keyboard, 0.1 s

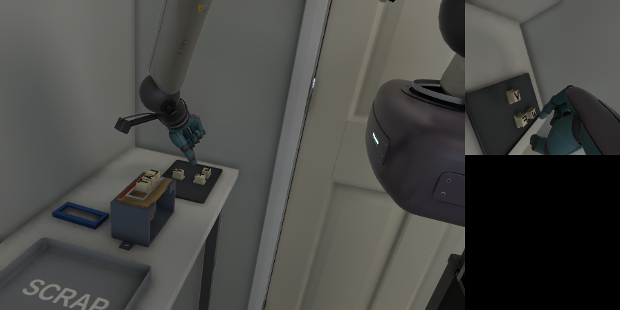R -56 373 766, 46 88 9, -19 -1 98, 16, tips 15 25 124, 15 69 126, 6 43 74, -10 40 66, -21 39 60. Base. Camera 465, 5 42 91, 99 -12 0

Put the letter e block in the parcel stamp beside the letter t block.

> d5 f4 w11 e4
